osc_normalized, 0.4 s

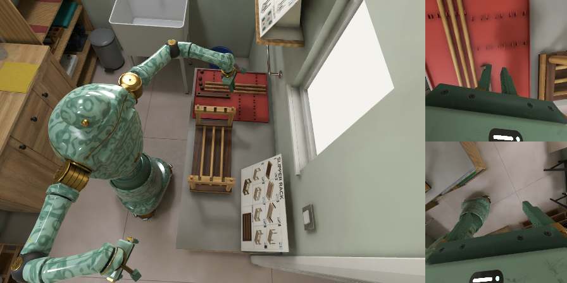R 403 -423 310, 0 0 -100, 0 -100 0, 110. L 498 579 142, 29 -1 -96, -4 -100 -1, 21. Base. Camera 660 -317 1297, -12 41 -90, 94 35 3

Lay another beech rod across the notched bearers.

[0.000, 0.000, 0.000, 0.000, 0.000, 0.000, -1.00, 0.045, 0.322, -0.288, 0.007, -0.105, 0.447, 0.66, 0.000, 0.000, 0.000]
